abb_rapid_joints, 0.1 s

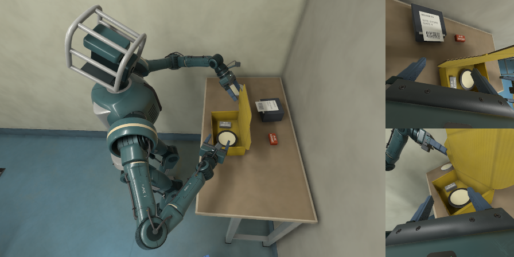R joints 9 79 -35 129 -52 12 -60, 400 -166 143, 52 80 -29, 82 -56 -10, 82. L joints 60 36 -53 96 71 -64 -158, 575 79 171, 43 -58 -69, -53 -78 33, 110. Torso joints 415. Base. Camera 225 -693 965, 7 60 -79, 98 -20 -7
T_ROB_R: MoveAbsJ [9.4,79.1,-34.9,129.3,-51.7,11.9,-59.9], vmax, fine, tool0;
T_ROB_R: g_MoveTo 82.4;
T_ROB_L: MoveAbsJ [60.2,36.3,-52.6,96.3,71.2,-63.6,-158.5], vmax, fine, tool0;
T_ROB_L: g_MoveTo 110.0;
Set_torso [415.4];
Set_base [0.0,0.0,0.0];

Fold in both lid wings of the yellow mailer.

T_ROB_R: MoveAbsJ [4.2,81.0,-33.7,132.2,-47.1,1.1,-60.4], vmax, fine, tool0;
T_ROB_L: MoveAbsJ [60.1,36.3,-52.6,96.4,71.1,-63.6,-158.4], vmax, fine, tool0;
Set_base [-0.2,0.0,0.0];
